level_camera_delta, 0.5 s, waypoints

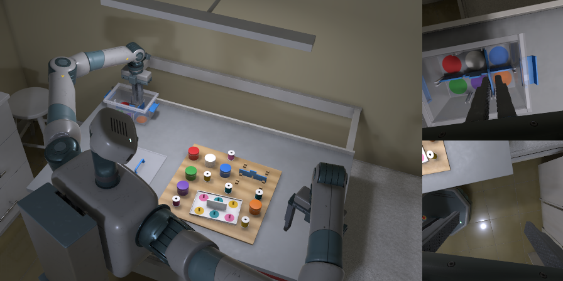R 321 1068 728, 0 100 0, 77 0 -64, 128. L -277 1336 1654, 0 100 0, 93 0 -37, 12. Base. Camera 1431, 3 69 72, 100 -4 0

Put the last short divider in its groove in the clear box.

R501500500500500500500 L668478374500561500510 B500500500
